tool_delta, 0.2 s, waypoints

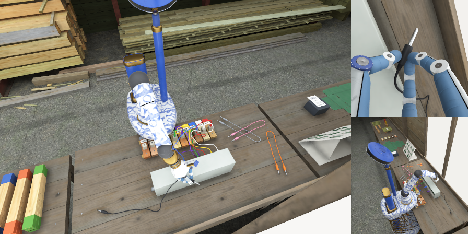R 43 923 334, 42 88 -23, -50 1 -87, 6, tips 0 -23 146, 8 1 147, -2 1 146. Base. Camera 1092, -2 77 64, 100 3 0

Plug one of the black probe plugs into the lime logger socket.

R500500500500500500505t500513495i479492486m515491489 B494492500
